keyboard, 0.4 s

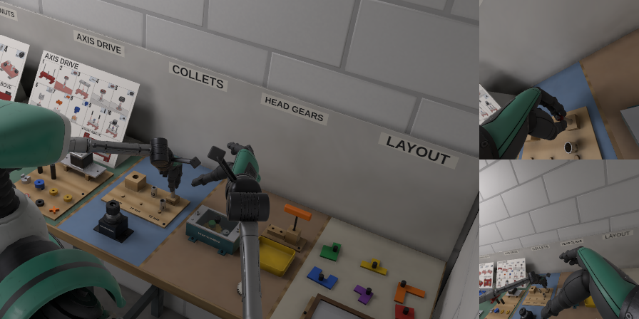R 19 666 941, -57 52 63, 59 -27 76, 96, tips 15 -12 123, 21 106 124, 4 106 125, -13 107 122, -28 104 102. L -97 1075 1385, 0 100 1, -20 1 -98, 5, tips 15 -36 124, 24 -56 126, 7 -55 126, -10 -40 63, -21 -39 57. Base. Camera 1148, 6 57 82, 99 -10 0

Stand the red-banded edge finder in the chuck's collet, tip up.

L> a7 r45 s6 e2 x5 thumb -1 1 1 ring 0 -1 0
